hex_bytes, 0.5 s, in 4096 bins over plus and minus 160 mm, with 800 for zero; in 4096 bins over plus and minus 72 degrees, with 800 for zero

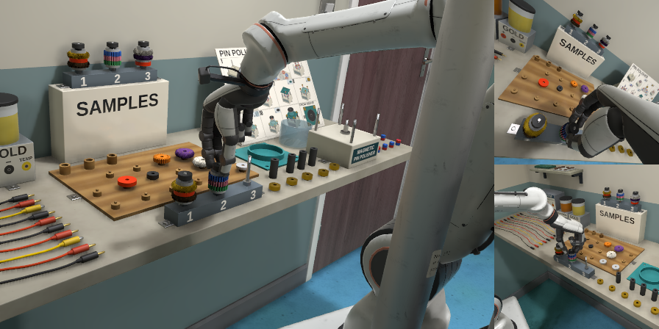R -19 367 947, 2 100 -1, -43 2 90, 23, tips 22 43 177, 34 87 179, 9 89 178, -14 57 93, -30 56 84. Base. Camera 463, 4 36 93, 100 -10 0

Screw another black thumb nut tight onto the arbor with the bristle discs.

800800800800800800F9981D9477927DE7557C47F475B7C18028027CF8028077D4800800800
